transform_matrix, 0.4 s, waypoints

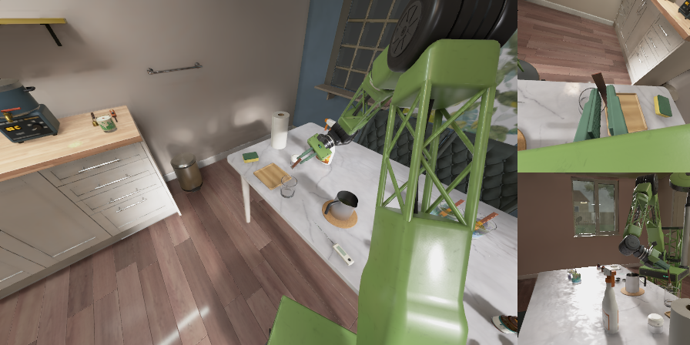R 649 334 206, -58 62 -52, 38 78 50, 12. Base. Camera 16 231 698, 67 32 -67, 43 -90 0
matrix: -0.717 0.384 -0.581 0.649 -0.090 0.776 0.624 0.334 0.691 0.500 -0.523 0.206; gripper: 0.012
base: 0.000 0.000 0.000

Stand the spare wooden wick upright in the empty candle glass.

matrix: -0.325 0.741 -0.588 0.629 0.257 0.668 0.699 0.356 0.910 0.076 -0.407 0.199; gripper: 0.008
